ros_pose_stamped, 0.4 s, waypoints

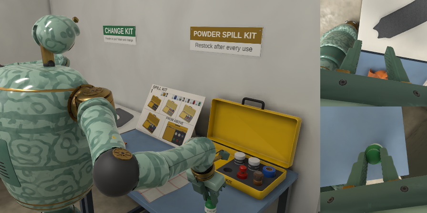R 241 -533 107, 34 -4 -94, -11 -99 0, 23. L 349 433 236, 0 1 -100, 99 -17 0, 40. Base. Camera -406 -864 653, 73 60 -31, 63 -78 -2
right_pose: {position: {x: 0.2410, y: -0.5333, z: 0.1066}, orientation: {x: 0.984, y: -0.057, z: 0.171, w: 0.009}}
right_gripper: {position: 0.0226}
left_pose: {position: {x: 0.3485, y: 0.4325, z: 0.2363}, orientation: {x: -0.764, y: -0.645, z: -0.002, w: 0.002}}
left_gripper: {position: 0.0399}
base: {forward: 0.0000, left: 0.0000, turn_left: 0.000}

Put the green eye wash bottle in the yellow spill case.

right_pose: {position: {x: 0.2906, y: -0.5101, z: 0.1758}, orientation: {x: 0.983, y: -0.066, z: 0.170, w: 0.015}}
right_gripper: {position: 0.0143}
left_pose: {position: {x: 0.3486, y: 0.4325, z: 0.2360}, orientation: {x: -0.764, y: -0.645, z: -0.001, w: 0.002}}
base: {forward: 0.0002, left: 0.0002, turn_left: 0.001}
